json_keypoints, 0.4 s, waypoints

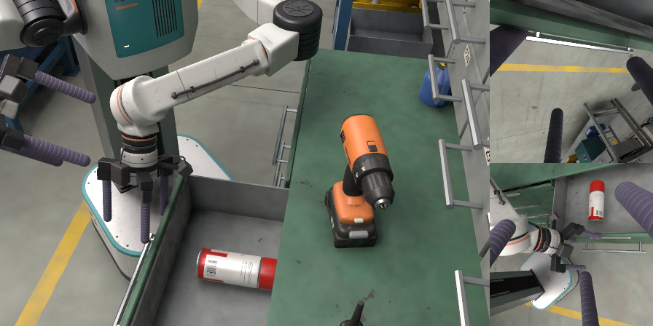R 583 -331 418, 26 73 -63, 96 -15 23, 116. L 547 -257 128, 28 -29 -91, 92 -19 35, 115. Camera 1170 -428 919, -58 40 -71, 56 83 0
{"right": {"points": [551.1, -418.6, 494.2, 517.5, -320.7, 403.0, 648.3, -341.6, 433.7]}, "left": {"points": [512.9, -222.0, 237.8, 609.0, -270.0, 151.8, 485.1, -243.9, 104.8]}}

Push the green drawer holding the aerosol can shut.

{"right": {"points": [551.0, -417.5, 494.5, 517.3, -319.7, 403.3, 648.2, -340.6, 434.0]}, "left": {"points": [584.4, -150.7, 233.9, 684.7, -194.0, 149.7, 562.5, -164.4, 98.4]}}
